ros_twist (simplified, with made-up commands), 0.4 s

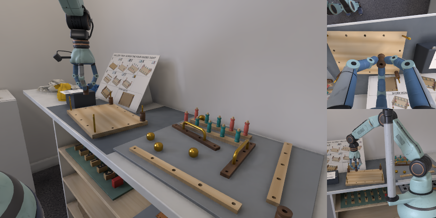R 354 402 137, 0 0 -100, 58 81 0, 16, tips 0 -17 146, 14 8 146, -13 8 146. Base. Camera 33 -362 284, 69 66 -30, 70 -71 3

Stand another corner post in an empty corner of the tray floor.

twist: {linear: {x: -0.079, y: 0.178, z: -0.005}, angular: {x: 0.00, y: 0.00, z: 0.00}}
gripper: {position: 0.001}
thumb: {thumb_x: 0.000, thumb_y: 0.000, thumb_z: 0.000}
index: {index_x: 0.000, index_y: 0.000, index_z: 0.000}
middle: {middle_x: 0.000, middle_y: 0.000, middle_z: 0.000}
cmd_vel: {linear: {x: 0.000, y: 0.000}, angular: {z: 0.000}}
